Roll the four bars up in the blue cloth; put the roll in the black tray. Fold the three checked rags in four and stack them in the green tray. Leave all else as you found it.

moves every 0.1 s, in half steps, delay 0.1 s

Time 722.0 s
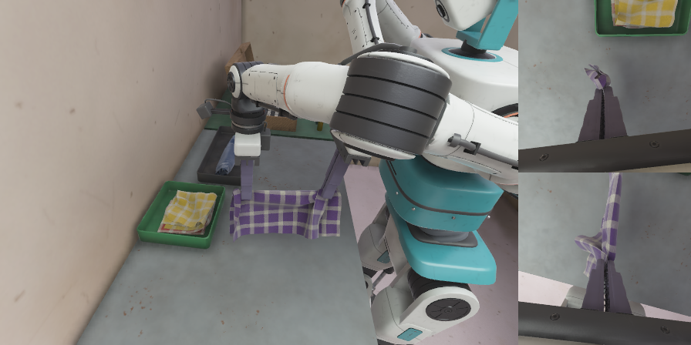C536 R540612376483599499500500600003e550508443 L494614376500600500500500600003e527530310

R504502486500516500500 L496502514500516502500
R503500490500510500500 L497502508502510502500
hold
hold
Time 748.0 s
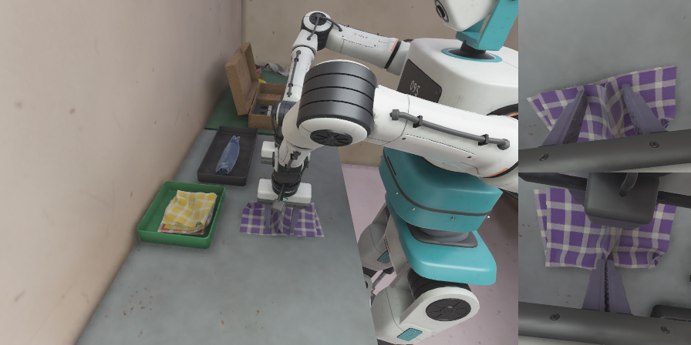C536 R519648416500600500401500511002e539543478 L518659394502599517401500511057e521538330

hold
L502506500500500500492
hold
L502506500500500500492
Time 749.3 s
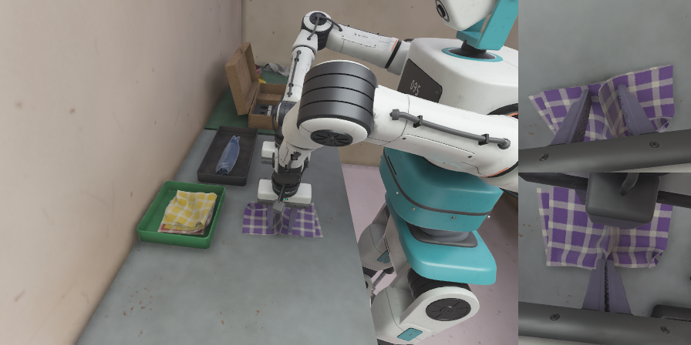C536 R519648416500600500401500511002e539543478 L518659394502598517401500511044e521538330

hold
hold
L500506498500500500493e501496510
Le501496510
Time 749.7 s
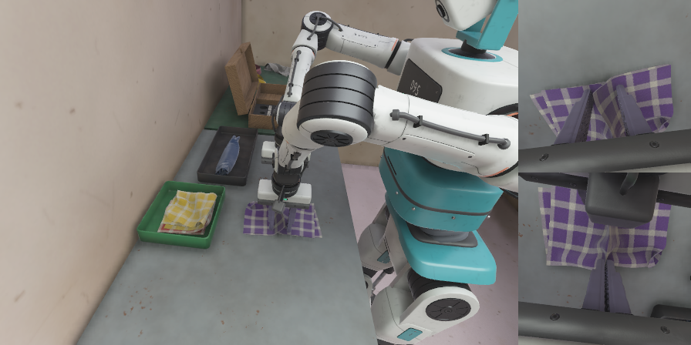C536 R519648416500600500401500511002e539543478 L518659394502598518401500511032e521538330

hold
hold
L500506498500500502494
hold
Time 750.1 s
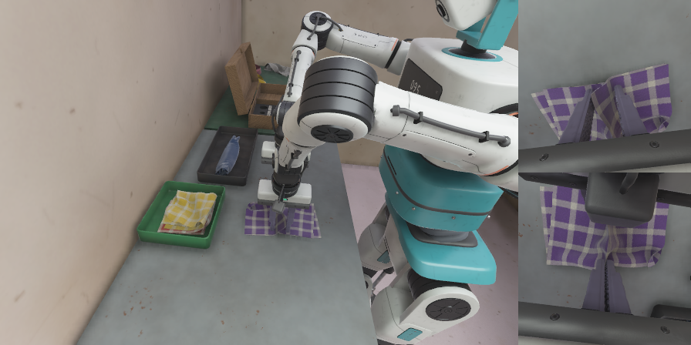C536 R519648416500600500401500511002e539543478 L518659394502598518401500511027e521537331

hold
hold
L500506500498500500494
hold
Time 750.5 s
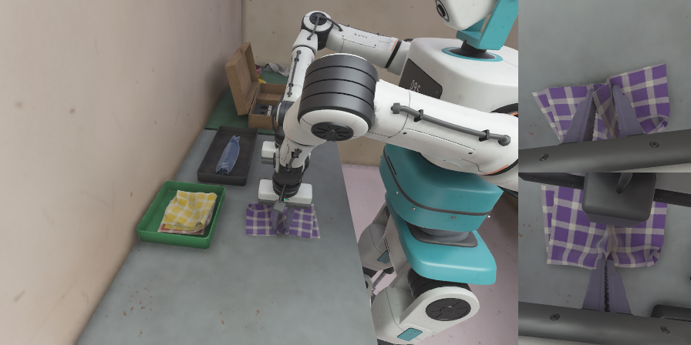C536 R519648416500600500401500511002e539543478 L518659394502598517401500511021e521537332

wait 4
L498506498500500500494
hold
hold
hold
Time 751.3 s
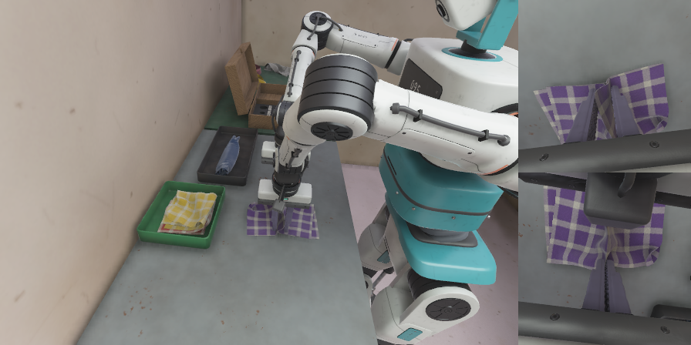C536 R519648416500600500401500511002e539543478 L518659394502599517401500511019e521537332

L500506498500500500493
L502504498
L504504498500500500494
hold
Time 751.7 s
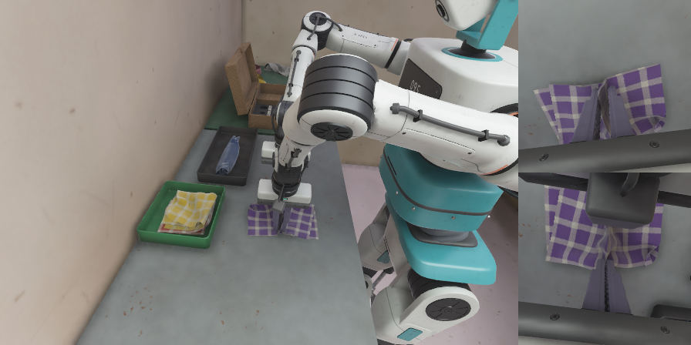C536 R519648416500600500401500511002e539543478 L518659394502599517401500511012e521537332

L502504498500502500506
hold
hold
L500500500
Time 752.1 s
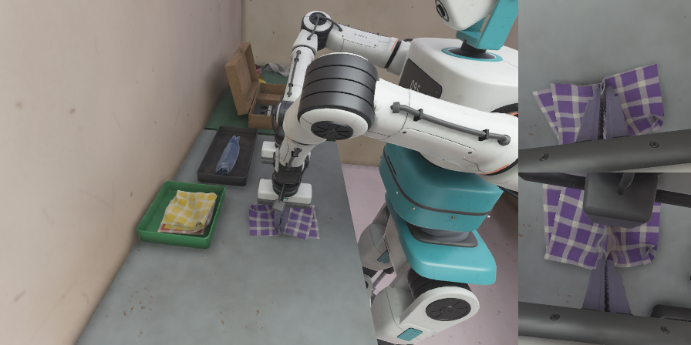C536 R519648416500600500401500511002e539543478 L518659394501599517401499511011e521537332

hold
hold
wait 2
L502502500500500500488
Le503488512
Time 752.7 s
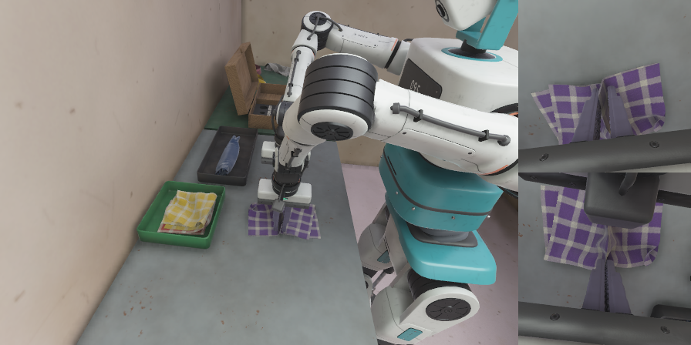C536 R519648416500600500401500511002e539543478 L518658394502599517401500511012e521537332

L502500498
hold
L500500500
hold
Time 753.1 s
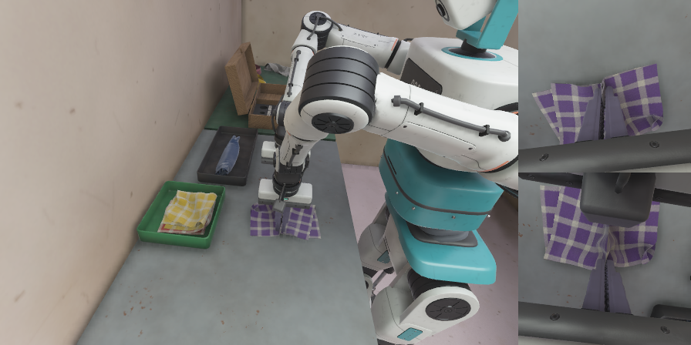C536 R519648416500600500401500511002e539543478 L518658394502599517401500511004e522535333

hold
R500492500 L500492500
R500484500 L500482500
R500476500 L500472500
R500470500 L500468500
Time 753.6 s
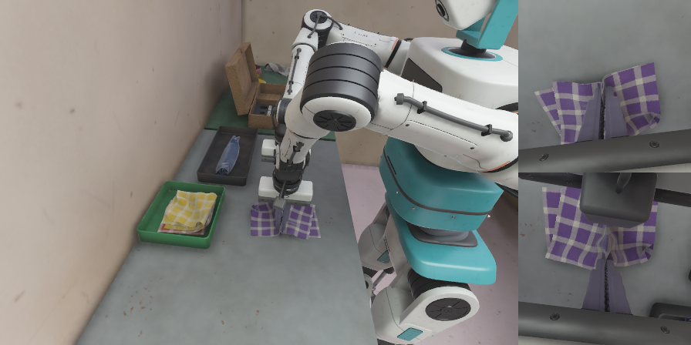C536 R519646416500600500401500511002e539542479 L518656394502599517401500511004e522534333

R500466500 L500466500498500500500
R500468500 L500466500496502502500
R500472500 L500470500
R500478502 L500476500496502500500
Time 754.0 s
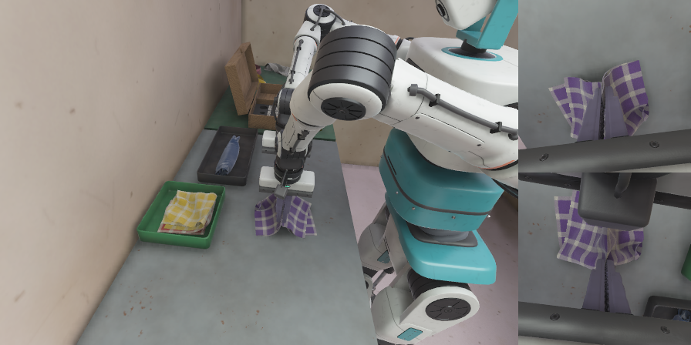C536 R519639416500600500401500511002e540539480 L518648394501599515401499512004e524529331

R500488502 L500486500
hold
R500500500 L500500500
hold
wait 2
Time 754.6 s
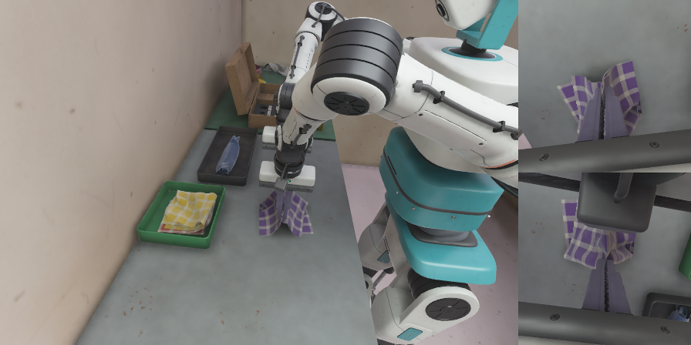C536 R519637417500600500401500511002e541537481 L518646394502599514401500513004e524527330

R498486500 L498486500500500502500
R496468500 L494468499
R492446497498500502500e513468506 L492444499500500502500
R490430497498500504500 L488428499500500502500
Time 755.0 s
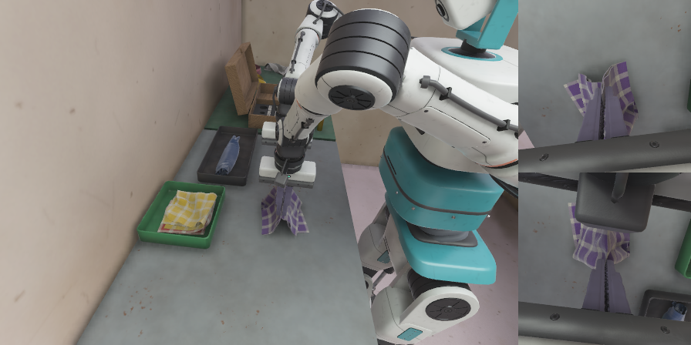C536 R519632417500600499401500511002e542536482 L517641393501599514401499513004e525525329

R488418499498500504500 L484418496500500504500
R484416498498500504500 L482416496502500504500
R480426496499500506500 L478426496502500504500
R478440496499500506500e512472497 L474440497500500504500
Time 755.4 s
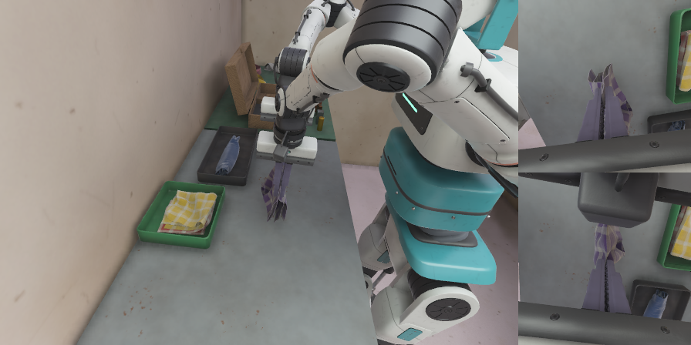C536 R515615416496600497401497511002e546528484 L514623393497599515401496513004e530517322

R468456496499500506500e509478495 L462454498499500506500
R454468497499500510500 L448464498501498510500
R434474497500500514500 L432472496502498514500
R420476497502500516500 L416476497502498516500
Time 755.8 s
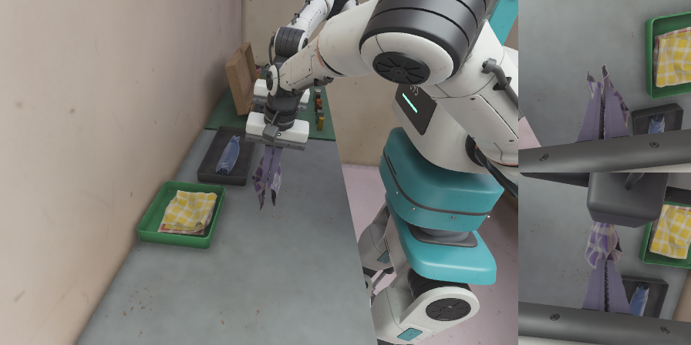C536 R507606415490599497401490511002e548523483 L505614392492599515401490512004e533514319

R410480498502500518500e491498477 L404480497502498518500
R403484499500500520500e489500477 L400482499502500520500
R405488502500502520500e489504477 L403486501502500520500
R413494502502502518500 L409492502502498520500
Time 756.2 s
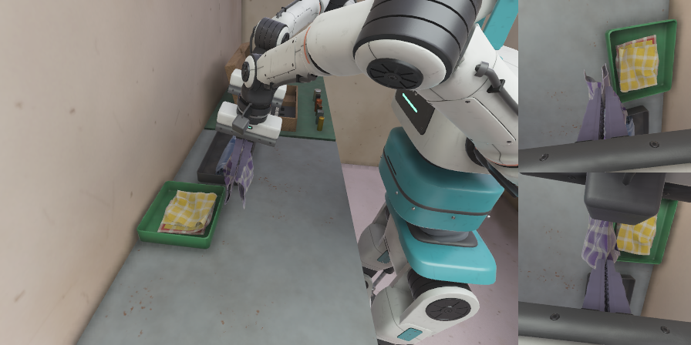C536 R487601415477597497403477511002e545523478 L484609392479596516403477511004e532515319

R415500505502500518500 L411500504502498518500
R417506507502500518500 L413506508502498518500
R417514509502500520500e484518480 L413514508502498518500
R417520507502500520500e484520478 L413518508504498521500
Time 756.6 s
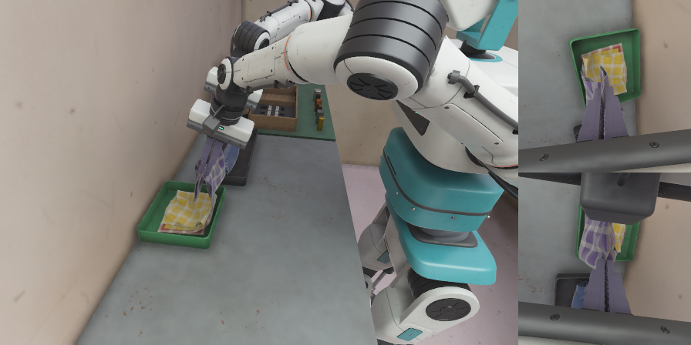C536 R469602416465594499407465511002e542527473 L465610393466593517407465509004e529520323

R421522507502500518500e484524478 L419520507504500519500
R431522506500500516500e486526480 L429518508502500516500e480544514
R449518504501500512500 L447514506501498512500e485540508
R467510504501500508500 L465510504501498508500e491524509
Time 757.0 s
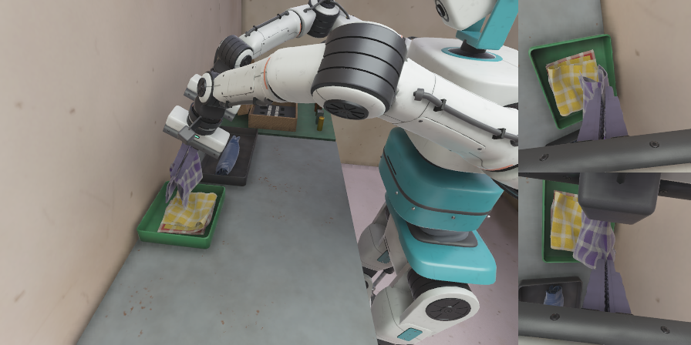C536 R453607417454589500412454511002e539532468 L448614394456588518412454508004e524528328

R484504500 L484504502
hold
R500500500 L500500500
hold
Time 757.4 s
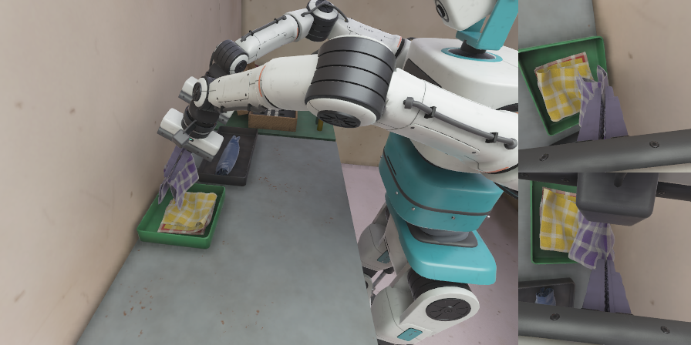C536 R450607417452588500413452510002e537534466 L445615395453587518413451508004e523531329

hold
hold
hold
hold
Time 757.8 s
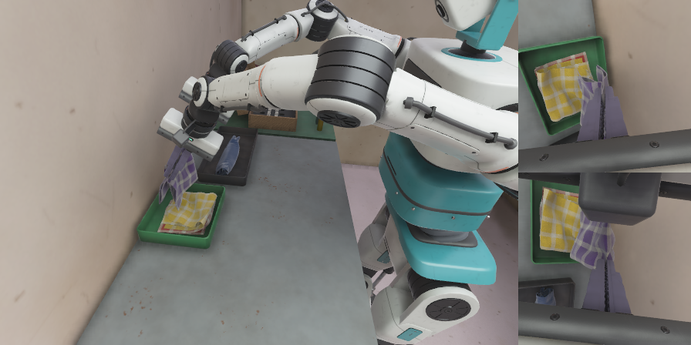C536 R450607418452587500413452511002e538534467 L445615395453587518413452508004e523531329

hold
hold
hold
hold
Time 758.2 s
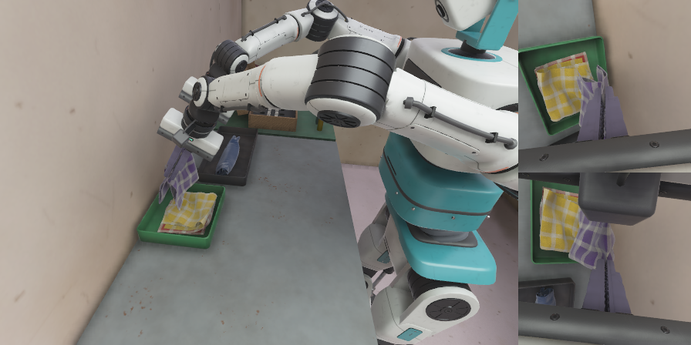C536 R450607418452587500413452511002e538534467 L445615395453587518413452508004e523531329

hold
hold
hold
hold
hold
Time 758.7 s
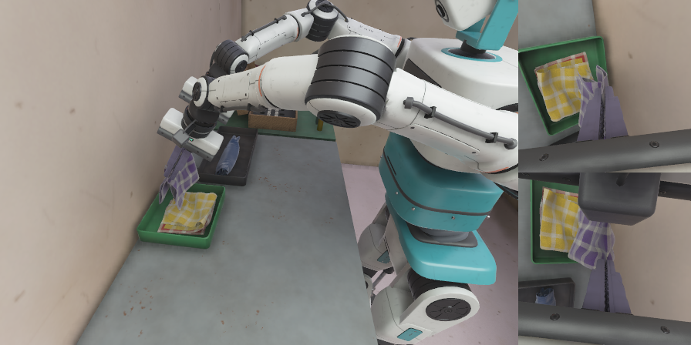C536 R450607418452587500413452511002e538534467 L445615395453587518413452508004e523531329

hold
hold
R492504501501500510500 L494504501502500504500
R484508502504498519500 L488506503503498506500e496508498
R475510503507496527500 L482508502503494508500e496514498
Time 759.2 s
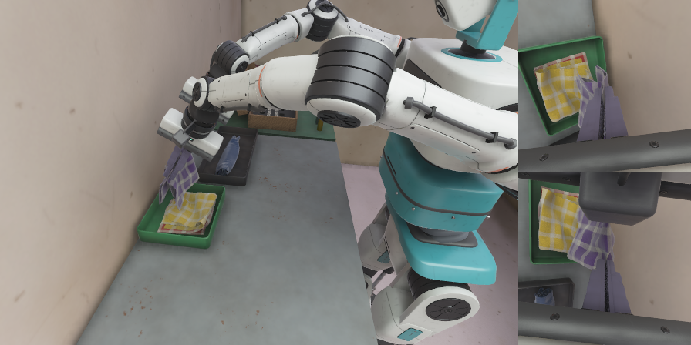C536 R449608418449586501414449510002e538534467 L444615395453586519413451507004e523531329

R472512503506496533500 L476508501505494513500e496514500
R476512501505496531500 L480508502505496511500e496512500
R482508500504498523500 L486506502503496506500e496512500
R490504499503498512500 L492502501502498504500
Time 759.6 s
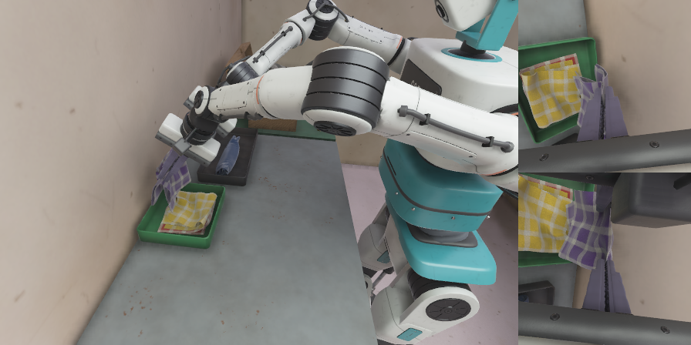C536 R444610418432573503427432506002e538533468 L440617395446582520417445503004e522534329

L498502500
hold
hold
hold
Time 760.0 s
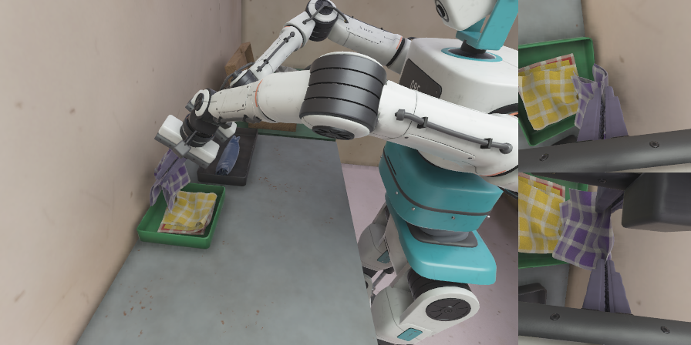C536 R443611418428569503431428504002e538534467 L439618395444581520418443502004e522535329

hold
hold
hold
hold
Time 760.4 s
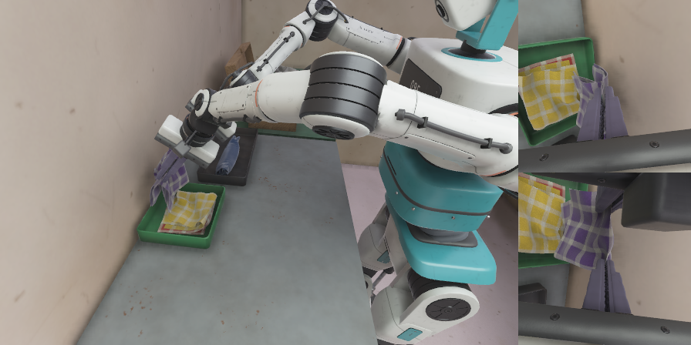C536 R443611418428569503431428504002e538534467 L439618395445581520418443502004e522535329

hold
hold
hold
hold
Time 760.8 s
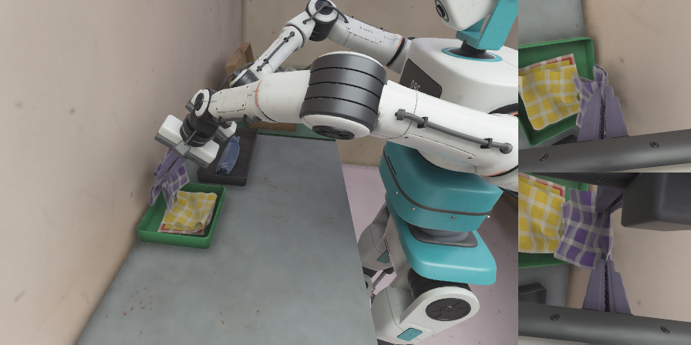C536 R443611418428569503431428504002e538534467 L439618395445581520418443502004e522535329

hold
hold
hold
hold
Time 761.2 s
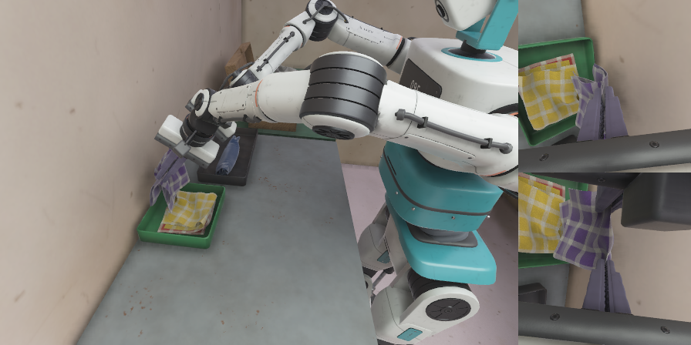C536 R443611418428569503431428504002e538534467 L439618395445581520418443502004e522535329

hold
hold
R494504501500500498500 L496504502
R490510501 L492510501e494520499
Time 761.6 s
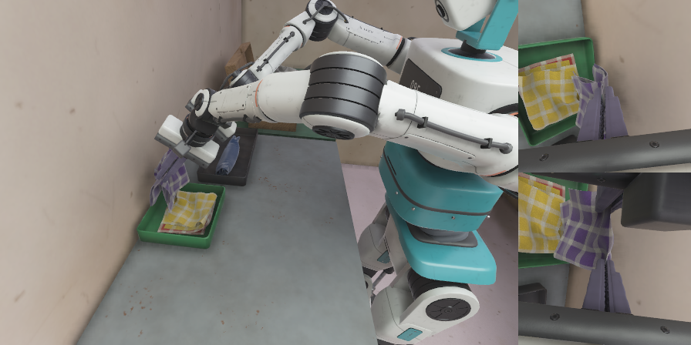C536 R442611418428569503431428504002e538534467 L439618395444581520418443502004e522535329

R484516500500500496500 L490518501e492528497
R480520500501500494500 L486522498e494526501
R478526500501498494500 L486526500502498502500e493526507
R478530502502496496500 L483532504504496502500
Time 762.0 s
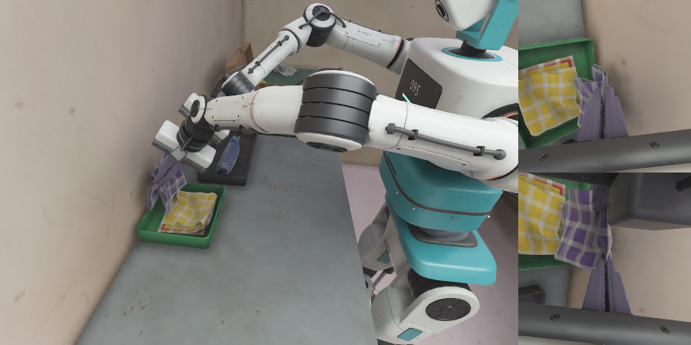C536 R439614418431572503428431504002e536537465 L437622395445581519418443502004e521540329

R475534503504492496500 L481536506504494502500e492538513
R474536501506490497500 L481538504504492502500e495542508
R478530502506492499500 L486532500506494503500
R486522502504494500500 L490522501504496502500
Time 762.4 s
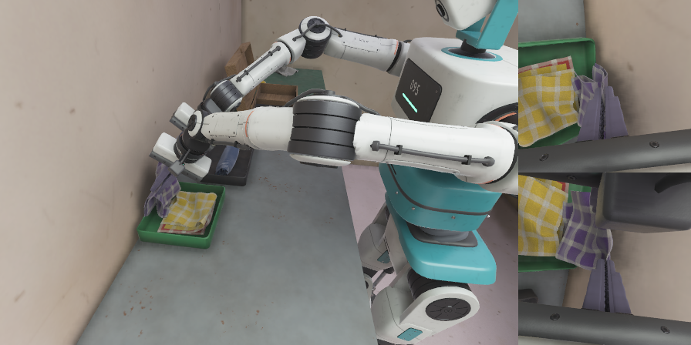C536 R433622419433574502426433497002e534544461 L433630396443580519418442496004e519548331

R494510501502496500500 L494510499502498502500
hold
hold
hold
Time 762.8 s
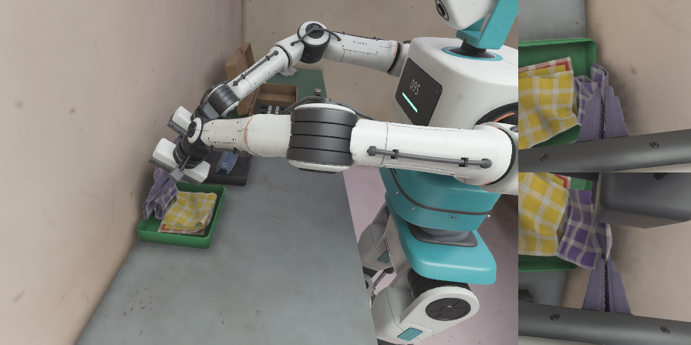C536 R432624419433574501426433495002e534547460 L432632396441579520419441494004e519550332

L500500500
hold
hold
hold
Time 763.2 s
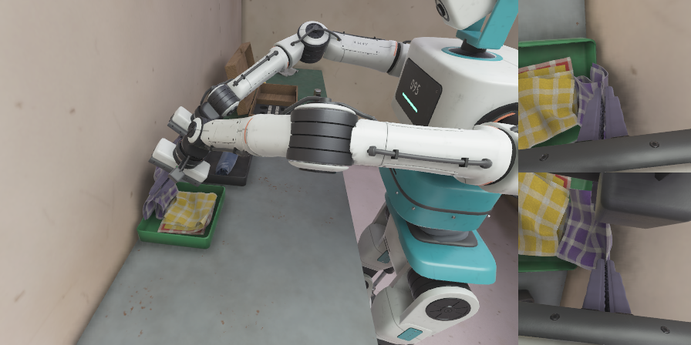C536 R432624419433574501426433495002e534547460 L432632396441579520419441494004e519550332

hold
hold
hold
hold
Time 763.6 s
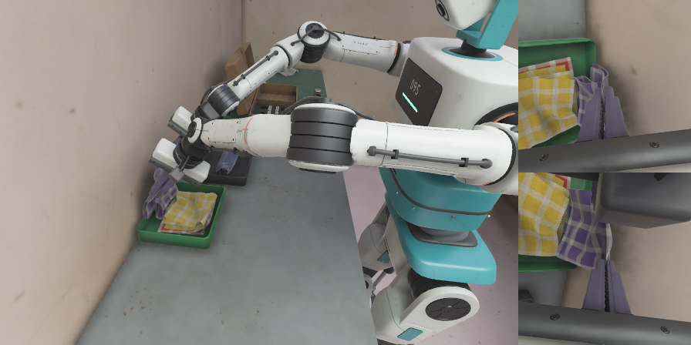C536 R432624419433574501426433495002e534547460 L432632396441579520419441494004e519550332

hold
hold
R512504499498502498500 L504504500
R525508497496504498500e502500516 L510510499e499510492
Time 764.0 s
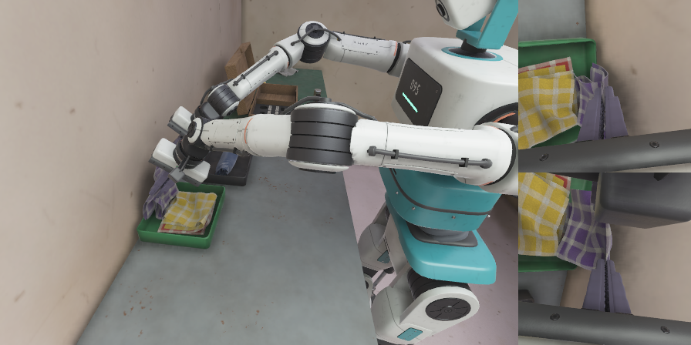C536 R432624419433574501426433495002e534547460 L432632396441579520419441494004e519550332

R535512496494504495500e503502527 L516514498498502500500e502514486
R545516495495506493500e505500527 L521518496e500512482
R553520496495506493500e505494525 L527520497500502502500e498512478
R555526494495506493500e506494521 L535520496500502504500e499516470
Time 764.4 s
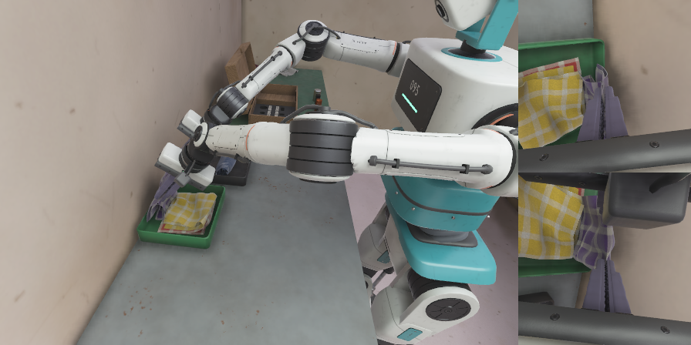C536 R441627418436577501423436501002e534547465 L436635396442579520419441496004e519552329

R549526495495506493500e504496517 L533516496e503522472
R539520496495504493500e503498512 L527514497498502502500e503534470
R522510498 L514506498e502526480
Le501514492
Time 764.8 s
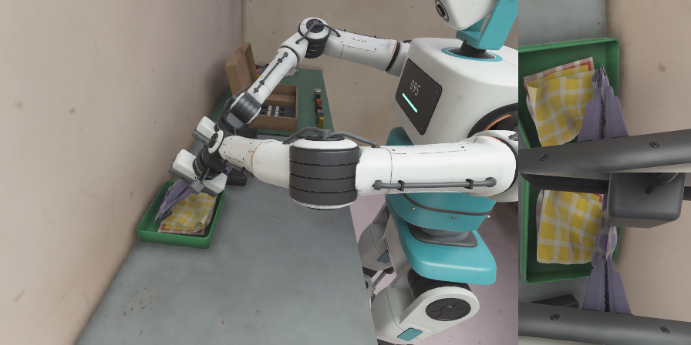C536 R450632417439579500421439506002e535546469 L443638395440578520420440498004e519557323

L500500500
R500502500500500498500
hold
hold
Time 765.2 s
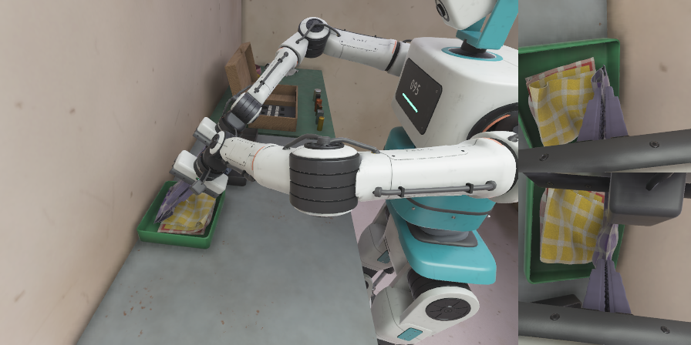C536 R451632417440580500420440506002e535546469 L443638395440578520420440498004e519559322

hold
R512508499498502498500 L510506499500502504500e501518490
R525520497498502496500 L520514498497504506500e507540475
R535530496497504494500 L527524497495506508500e511558469
R541536496497504492500 L531526495495506511500e515568470
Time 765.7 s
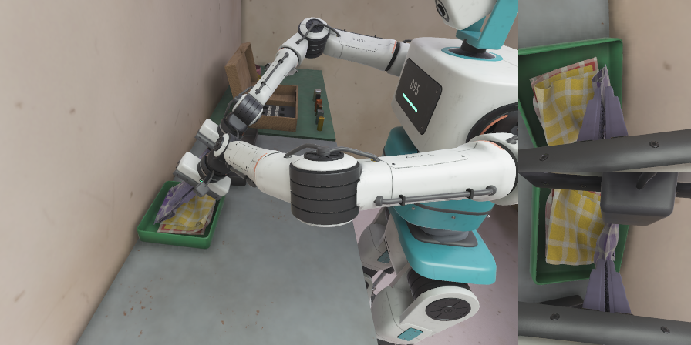C536 R452633417441580500420441507002e535546470 L444639395439577520421438499004e520563319

R540540498497504492500 L530528497494506513500e519568472
R534540498497502494500 L525528497496506514500e518560480
R527534497498502496500 L518526498497504512500e518552486
R519526496498502496500 L514522500497504508500e515542492
